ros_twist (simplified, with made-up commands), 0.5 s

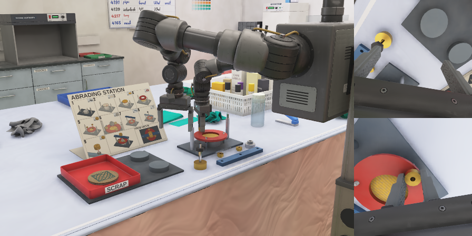R 651 -48 74, 0 0 -100, 86 -50 0, 27. L 519 233 172, 0 0 -100, 90 44 0, 110. Base. Camera -500 1137 596, 72 -64 -28, -67 -74 -2

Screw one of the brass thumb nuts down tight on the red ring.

right_twist: {linear: {x: -0.001, y: -0.001, z: 0.000}, angular: {x: 0.00, y: 0.00, z: -2.07}}
right_gripper: {position: 0.015}
left_twist: {linear: {x: 0.000, y: 0.000, z: 0.000}, angular: {x: 0.00, y: 0.00, z: 0.00}}
left_gripper: {position: 0.110}
cmd_vel: {linear: {x: 0.000, y: 0.000}, angular: {z: 0.000}}
